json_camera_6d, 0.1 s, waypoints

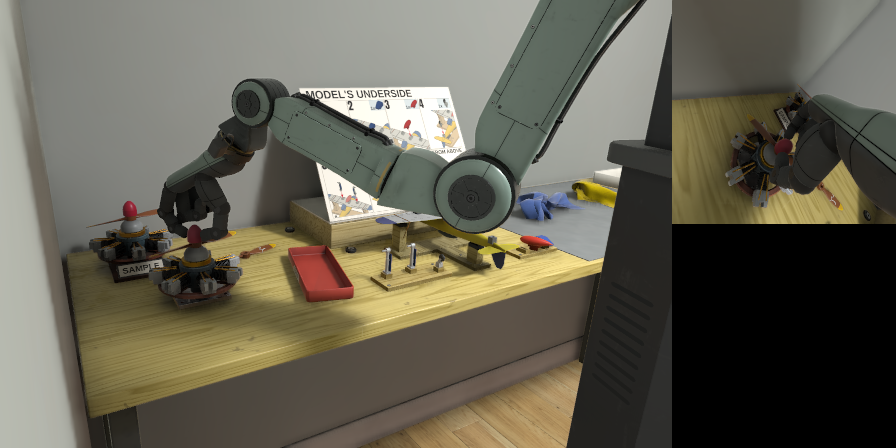R -237 26 855, -2 96 28, -91 -13 39, 14, tips 22 33 129, 24 79 130, 8 53 81, -13 50 72. Camera 1196, 2 -95 -31
{"arm": {"position": [-0.237, 0.026, 0.855], "rotation": [-0.409, 0.249, -0.878, -0.912, -0.135, 0.386], "gripper": 0.014, "thumb": [0.022, 0.033, 0.129], "index": [0.024, 0.079, 0.130], "middle": [0.008, 0.053, 0.081], "ring": [-0.013, 0.050, 0.072]}}

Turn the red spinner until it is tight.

{"arm": {"position": [-0.239, 0.026, 0.855], "rotation": [-0.132, 0.262, -0.956, -0.991, -0.057, 0.121], "gripper": 0.014, "thumb": [0.021, 0.034, 0.128], "index": [0.024, 0.078, 0.130], "middle": [0.008, 0.053, 0.081], "ring": [-0.013, 0.050, 0.071]}}
